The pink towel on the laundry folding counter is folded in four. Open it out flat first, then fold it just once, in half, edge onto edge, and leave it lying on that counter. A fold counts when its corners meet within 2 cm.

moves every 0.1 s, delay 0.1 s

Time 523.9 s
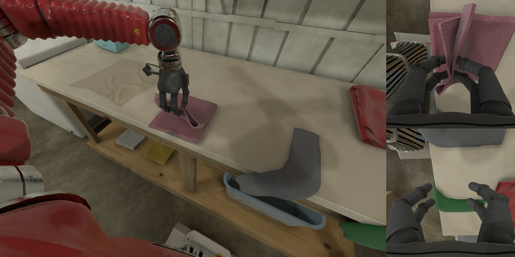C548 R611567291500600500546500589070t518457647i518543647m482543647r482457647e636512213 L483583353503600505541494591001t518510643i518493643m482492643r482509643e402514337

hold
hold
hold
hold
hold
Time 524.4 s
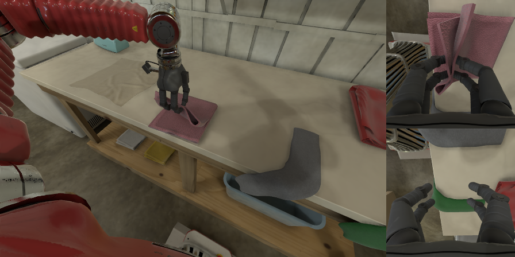C548 R611567291500600500546500589070t518457647i518543647m482543647r482457647e636512213 L483582354503600506541493591001t518510643i518493643m482492643r482509643e401514336

hold
hold
hold
hold
hold
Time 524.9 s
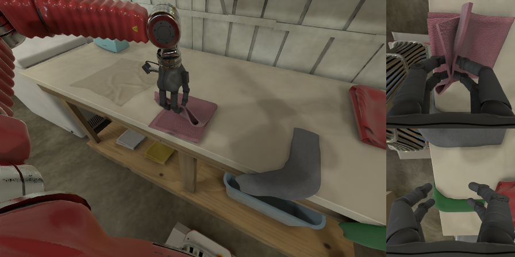C548 R611567291500600500546500589070t518457647i518543647m482543647r482457647e636512213 L483582354503600506541494591001t518510643i518493643m482492643r482509643e401514336

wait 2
L503492502504498499500
L508486504509496497500
L514478506514494495500
L518473507517492494500
L523467509519490494500e515480501
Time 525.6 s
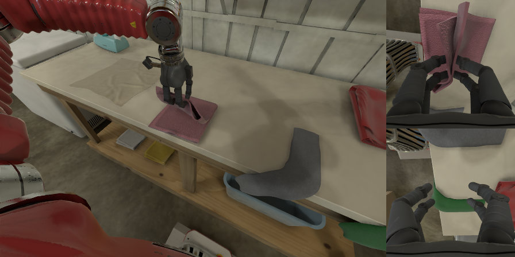C548 R611567291500600500546500589070t518457647i518543647m482543647r482457647e636512213 L488576356507598521534478591001t518510644i518493642m482492643r482509644e402512336

L528464510520487494500e525475503
L535463508515483496500e541470506
L540464507508480498500e554470507
L542466506504479500500r500463474e560471504
L542467504503479500500e562473499
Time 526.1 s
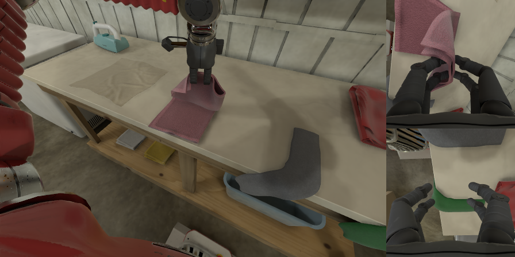C548 R611567291500600500546500589070t518457647i518543647m482543647r482457647e636512213 L505557362502589546505454589001t518510644i518494642m482492643r482509644e419498338

L542467500503479500500
L542468495502480499500
L542472487500481498500
L541474480497482498500
L541475476496483497500
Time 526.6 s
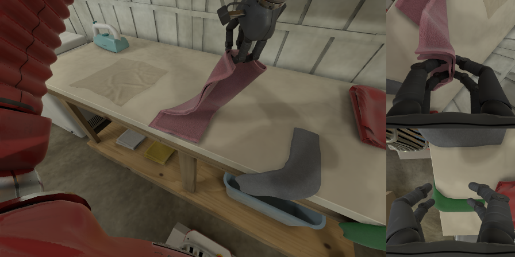C548 R611567291500600500546500589070t518457647i518543647m482543647r482457647e636512213 L528541359485588545471453583001t517510644i518494642m482492643r482509644e452487335

L540476476497483497500e549491479
L540476475497482497500e550486470
L540475475496482497500e550489466
L539475476496483497500e549493464
L536477478497484497500e548500465
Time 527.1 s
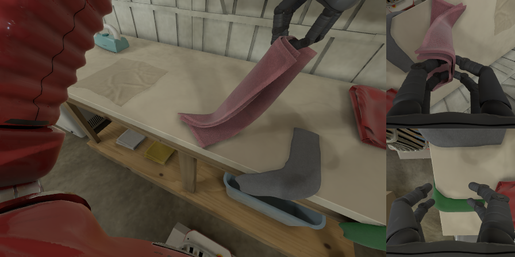C548 R611567291500600500546500589070t518457647i518543647m482543647r482457647e636512213 L550529346477592531443461573000t517510644i518494642m482492643r482509644e479481321

L531476480496485496500m500536475
L527473480495486494500
L519468482493486491500e525511482
L510465483491487488500
L503465486491489486500
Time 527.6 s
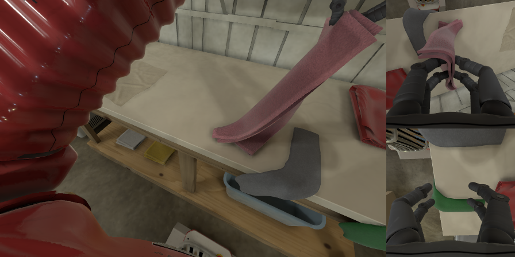C548 R611567291500600500546500589070t518457647i518543647m482543647r482457647e635512213 L564515334481597515422476558000t517510644i518494642m482492643r482509644e500485306

L502466487492490486500t501474485i500534476
L502473489493492489500
L502480491495494492500
L501488495497496495500
L499494498
